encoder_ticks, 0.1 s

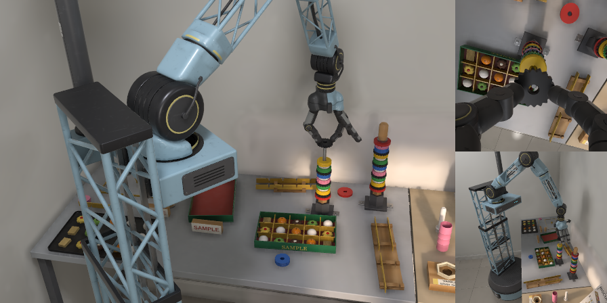R joints -8 50 7 104 -12 27 54, 697 157 1083, 0 0 -100, 87 -49 0, 28, tips 0 -20 176, 30 97 176, 0 30 178, -30 108 171. Torso joints 819. Base. Camera -409 -1048 2009, 44 74 -51, 84 -54 -6
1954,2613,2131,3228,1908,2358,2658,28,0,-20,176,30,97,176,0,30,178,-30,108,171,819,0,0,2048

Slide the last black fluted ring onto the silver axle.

1950,2627,2127,3224,1908,2345,2659,13,0,-12,173,30,97,176,0,18,174,-30,108,171,819,0,0,2048
